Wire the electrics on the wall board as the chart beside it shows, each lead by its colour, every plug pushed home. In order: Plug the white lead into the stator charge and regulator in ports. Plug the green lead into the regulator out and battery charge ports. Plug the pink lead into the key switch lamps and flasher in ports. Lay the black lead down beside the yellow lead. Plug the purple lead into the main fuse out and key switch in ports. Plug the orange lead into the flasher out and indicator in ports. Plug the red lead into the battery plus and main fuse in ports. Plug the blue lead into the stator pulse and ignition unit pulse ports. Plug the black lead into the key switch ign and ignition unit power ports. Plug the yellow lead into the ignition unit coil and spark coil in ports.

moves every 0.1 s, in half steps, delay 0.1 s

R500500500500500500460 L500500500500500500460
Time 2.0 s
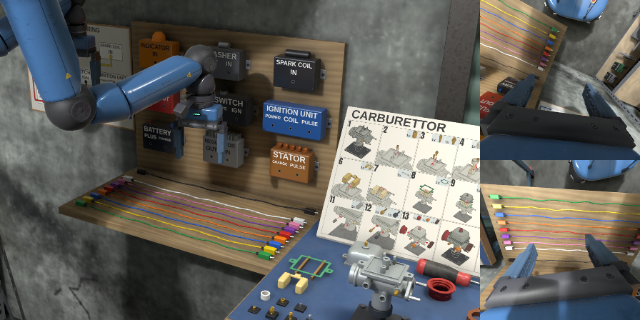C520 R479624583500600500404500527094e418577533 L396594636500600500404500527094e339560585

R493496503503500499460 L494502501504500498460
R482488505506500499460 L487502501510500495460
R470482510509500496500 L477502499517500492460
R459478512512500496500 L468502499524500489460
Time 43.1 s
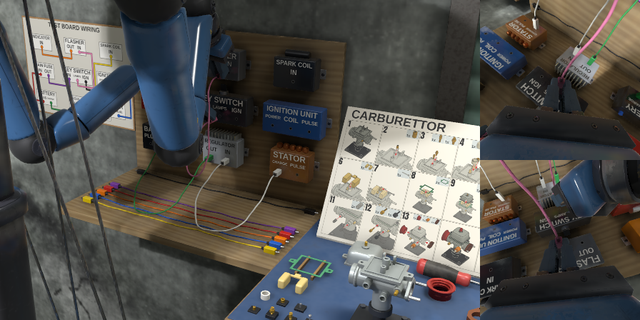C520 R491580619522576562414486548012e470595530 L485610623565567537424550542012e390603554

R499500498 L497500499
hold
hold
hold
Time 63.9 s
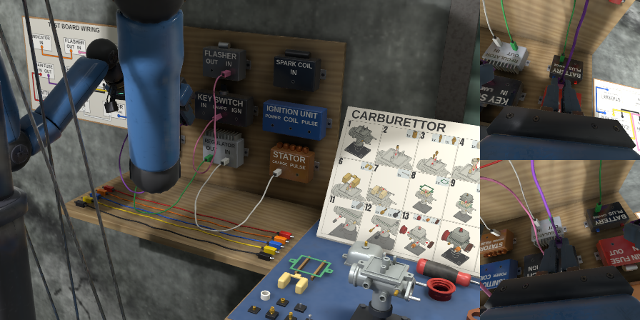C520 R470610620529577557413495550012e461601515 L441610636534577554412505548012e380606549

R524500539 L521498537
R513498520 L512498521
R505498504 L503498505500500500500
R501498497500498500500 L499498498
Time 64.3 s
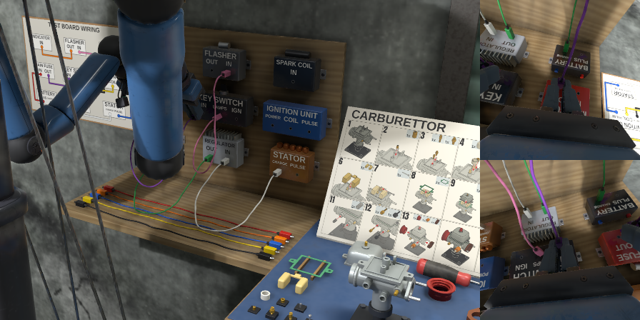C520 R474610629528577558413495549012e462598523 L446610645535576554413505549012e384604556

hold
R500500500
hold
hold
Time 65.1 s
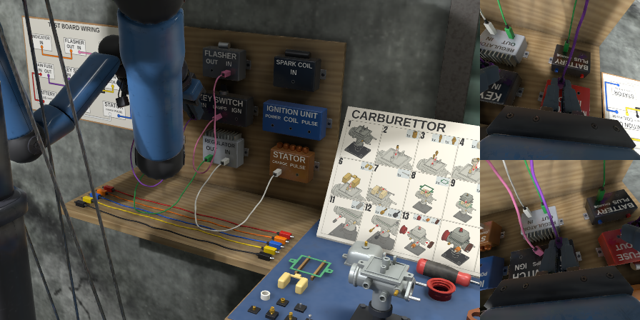C520 R474610629528577558413495549012e462598523 L446610644535576554413505549012e384604556

hold
R504500507 L506500506
R509500516503502501500 L511502515
R511500519 L511500519
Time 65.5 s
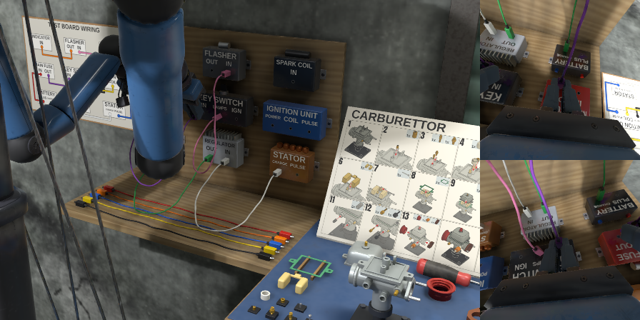C520 R475610629528577558413495549012e462598523 L446610645535576554413505549012e385604557

R511500519 L511500519
R510502517 L511502519
R513504523 L513504523
R515506526 L516506525
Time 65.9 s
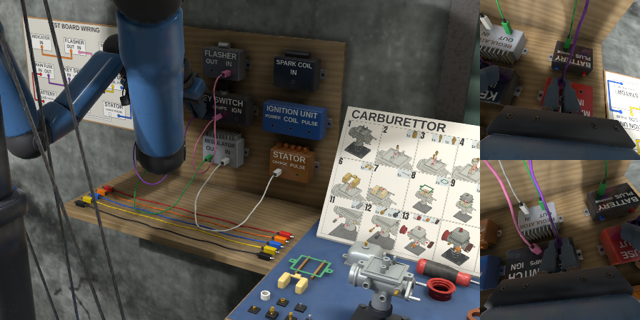C520 R476610632528577558413494550012e463597526 L448610648534577554413505549012e387602560

R517508530 L518508529
hold
R511508524 L513508523
hold
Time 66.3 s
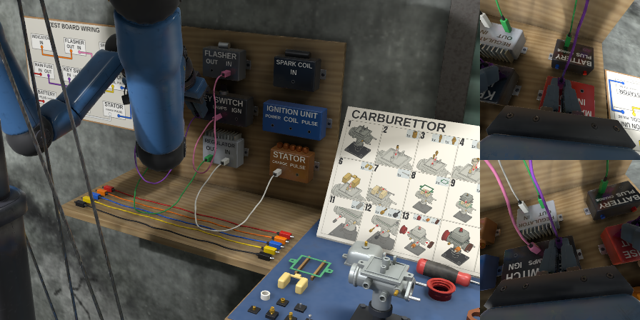C520 R477610633528577558413495549012e463596527 L449610649534577553413505549012e388602561

hold
R506504510 L508504509
R500502500 L500502500
R499500498502500499500 L498500497
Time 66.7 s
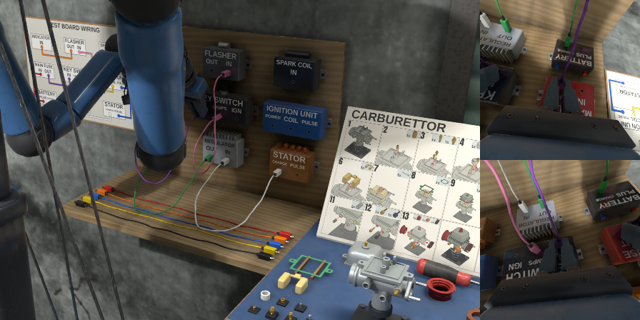C520 R477610633528577558413494549012e463596527 L449610649534577554413505549012e388602561

hold
L502500499
hold
R500500500
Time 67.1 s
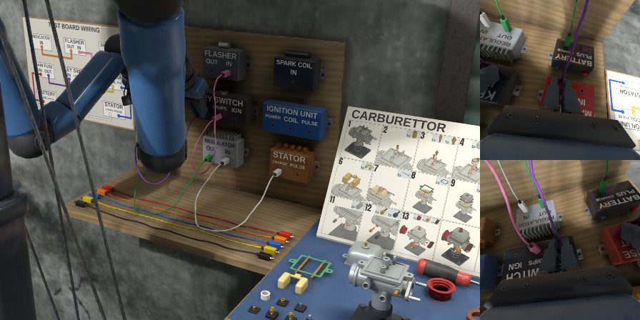C520 R477610633528576558413494549012e463597526 L449610649535576554413505549012e387602560

hold
R500500500500500500510 L501500497500500500510
R499500498500500500509 L499500498500500500509
hold
hold
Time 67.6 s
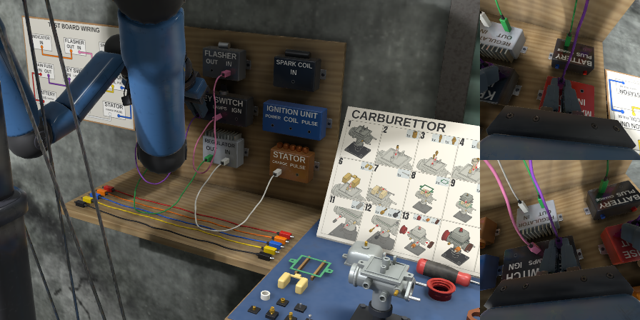C520 R477610633528576558413495549012e463597526 L449610649535576555413505549012e387602560

hold
R500500500
R496496493 L495496491
R488488479 L487488477
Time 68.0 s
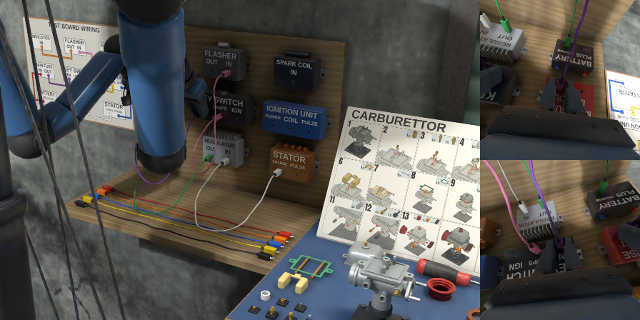C520 R477610633528576558413495549021e463597526 L448610649535576554413505549021e387603559

R480482461 L479482463
R475478447 L473478456500498500500
R476484433502506499500 L468482451500492500500
R483494420503514501500 L465490453500486500500
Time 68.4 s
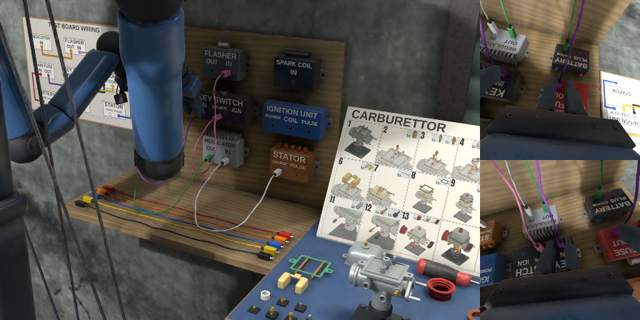C520 R473607626528576558413494549021e462599521 L444607642535576555412505548021e384604555

R490504409503520501500 L464500461500478500500
R498514402503524501500 L465510467498470501500
R505522403504528500500 L466518473499466503500
R513528408504530500500 L470522480501466502500
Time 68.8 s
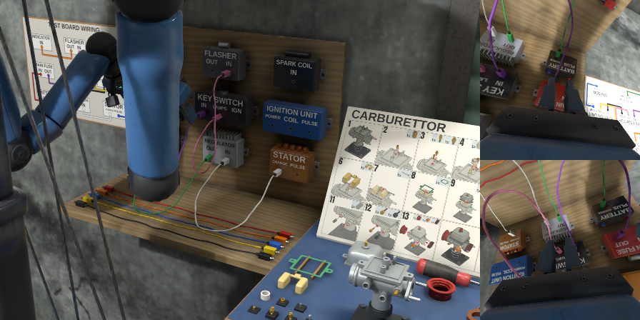C520 R471607606536575556420493560021e461604506 L436606633525577559406505533021e379606547

R520530413503532501500 L472526483500464500500
R527530421500534500500 L473528485500464500500
R533530431500534500500 L474530487499464503500
R539532439500534500500 L476530490499464503500
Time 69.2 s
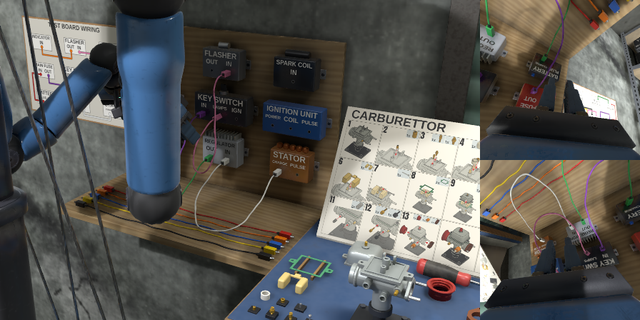C520 R475613587548574548437491577021e463607490 L430612629508576564400505507021e376607542

R546530447497536499500 L477530492500464500500
R549530452497536499500 L477530492500466500500
R552530457497536499500 L477532492498466501500
R555530462497536499500 L477532492498464501500
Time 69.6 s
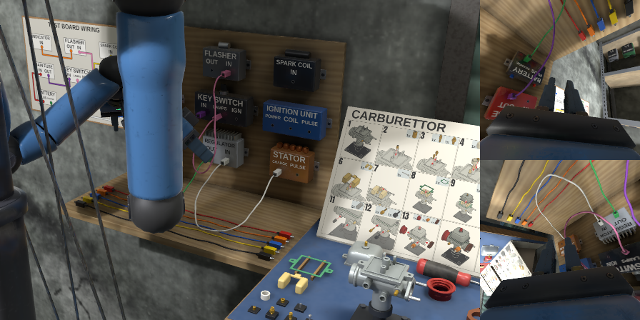C520 R484620575559574533459491591021e464607483 L425619627490577564402504480021e376607542

R558532468497536502500 L478530494498464501500
R559532469497536502500 L478530494499466503500
R559530474498536501496 L479532496501466502496
R558532477497534499500 L479534496500466500500
